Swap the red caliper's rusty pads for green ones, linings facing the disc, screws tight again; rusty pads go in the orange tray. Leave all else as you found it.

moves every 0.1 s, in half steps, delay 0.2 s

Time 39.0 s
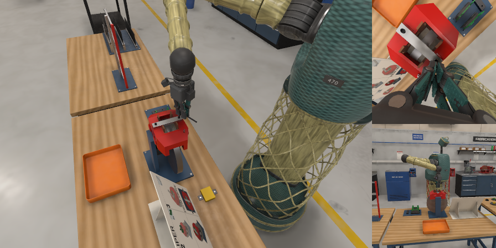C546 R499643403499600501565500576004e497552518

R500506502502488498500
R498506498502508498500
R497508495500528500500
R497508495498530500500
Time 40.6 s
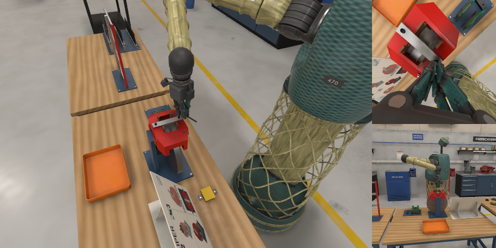C546 R499643403501600500565500576004e497553519

R500512502
R500514500
hold
hold
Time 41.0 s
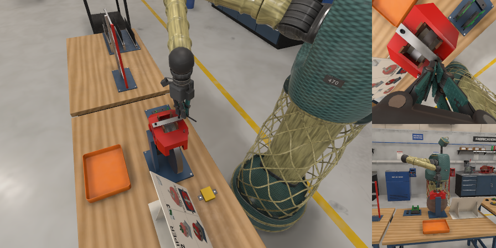C546 R499643404500600500565500576004e497553519

R498510502
R498506502
R498504502
R498500502
hold
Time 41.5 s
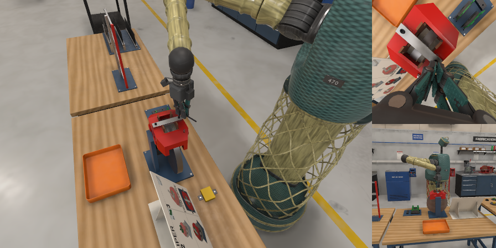C546 R499643404501600500565500576004e497553520

hold
hold
hold
hold
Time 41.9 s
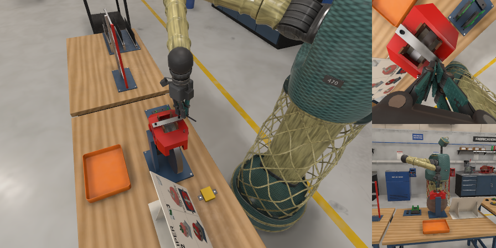C546 R499643404501600500565500576004e497553520

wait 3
R502502500500500502500
R502504500
R502506500
hold
hold
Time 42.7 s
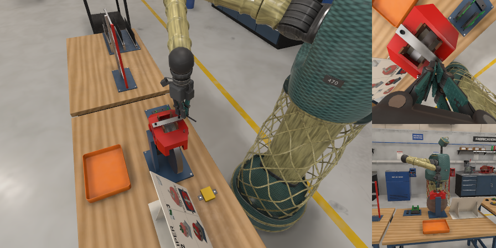C546 R499643404500600500565500576004e497553520

R500504502500494500500
R502504502500488500500
R502504502500482500500
R502504502502478498500
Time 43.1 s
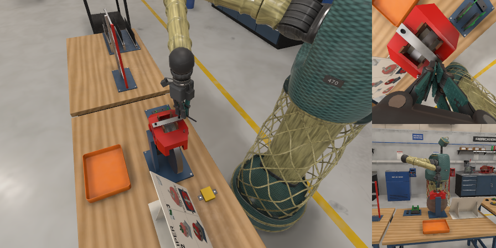C546 R499643404499600500563501578004e497553520

R503504503502476498500
R503504503500478500500
R503504503500480500500
R502504502500484500500
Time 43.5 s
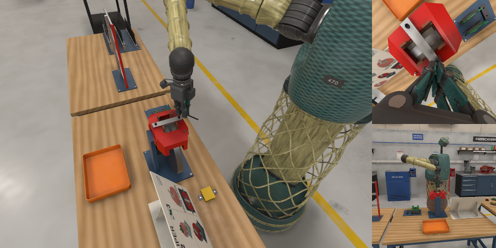C546 R499643404500600500548500588004e497553520

R500504502
hold
R500504500500498498500
hold
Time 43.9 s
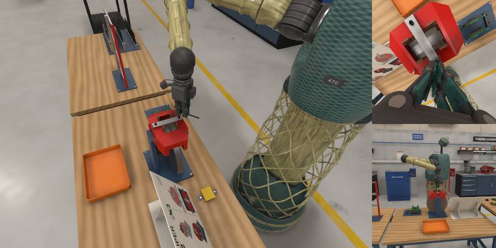C546 R500643405499600500542500591004e498553520

R500504500500500500500
hold
hold
R500504502500494500500
R500504502500488500500
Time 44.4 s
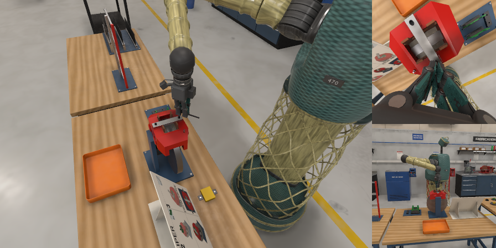C546 R499643405500600500542500591004e498553520

R502504502500482500500
R503504503500478500500
R501504504500476500500
R501504504500476498500
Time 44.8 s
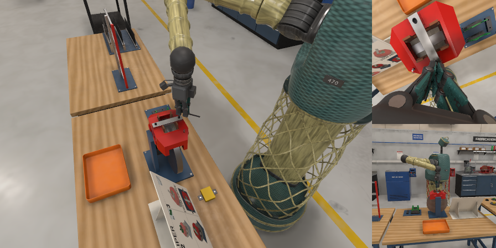C546 R500643405499600500532500595004e498554521

R501504504500480498500
R500504502502484500500
hold
hold
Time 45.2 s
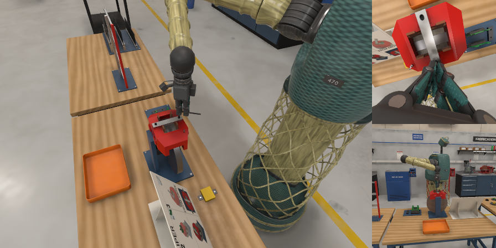C546 R500643406500600500516500599004e498554522

R500504502500494500500
R500504502498488500500
R501504504500482500500
R501504504500478500500
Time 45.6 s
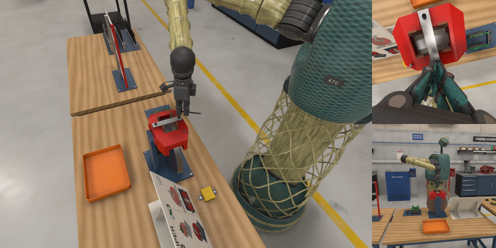C546 R500643406500600500512500599004e498554521

R501504504500476498500e503510503
R501504504500476498500
R501504504500480500500
R500504502502484500500
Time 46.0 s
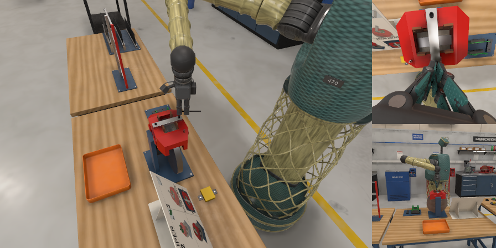C546 R500643407500600500496500600004e499555523

hold
hold
hold
R500504502500494500500
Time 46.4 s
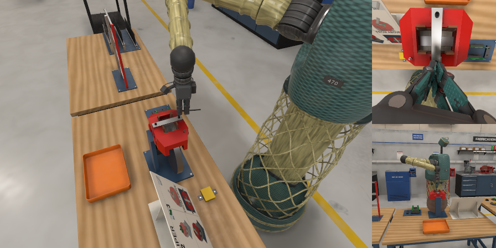C546 R500643407500600500487500599004e499555523

R500504502500488500500
R500504502500482500500
R499504504500478498500
R499504504500476498500
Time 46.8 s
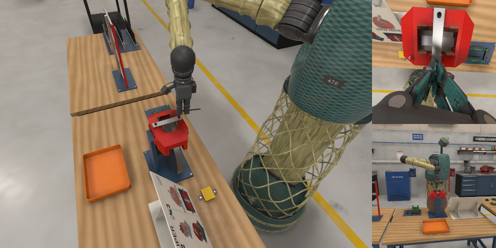C546 R500643407499600500479500598004e499556524

R499504504500476500500
R500504502502480500500
R500504502502486500500
R500504500500492500500
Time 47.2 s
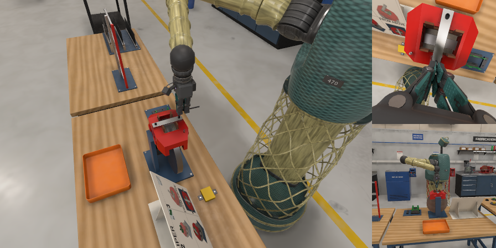C546 R500643408500600500464500593004e500556525

hold
R500504500
hold
hold
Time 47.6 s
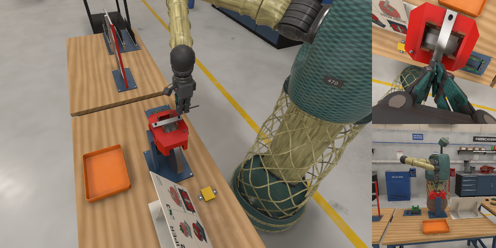C546 R500643408499600499460500592004e500556525

R500504500502494500500
R500504502502488500500
R498504502500482500500
R498504502500478498500
R498504502500476498500
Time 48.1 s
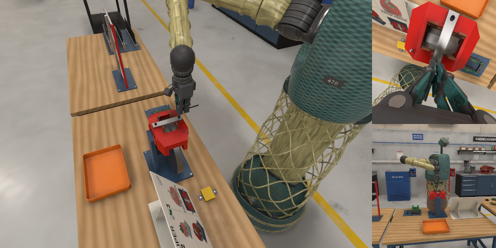C546 R499643409499600500453500588004e500557525

R498504502500478500500
R498504502502480500500
R498504502502484500500
hold
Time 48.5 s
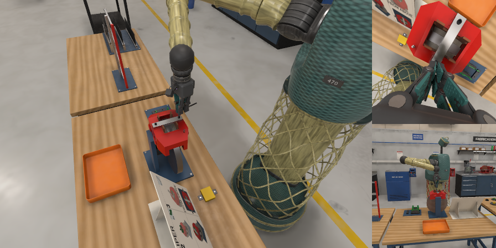C546 R499643409500600500441500581004e500557526

R500504500500498500500
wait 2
R500498500
R502492500500504500500
R505488495500530500500
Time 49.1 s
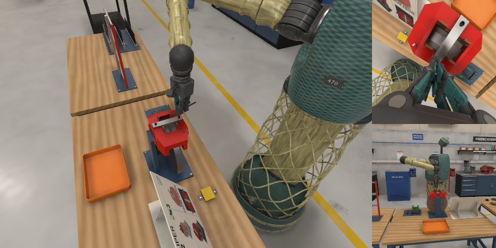C546 R499643409500600500437500577004e500557526

R510488488500560500500
R512492481502582500500e489488478
R512496479502594500500
R510498479500596500500
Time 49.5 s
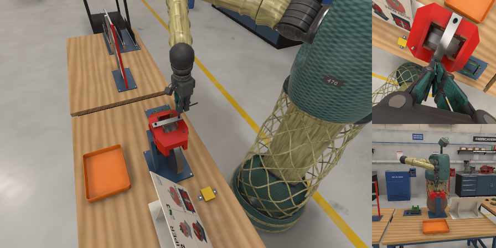C546 R500641408500600500463500593004e499555524

R506496480498596502500
R504496481500594502500
R502496483500584500500
R501498487500564500500
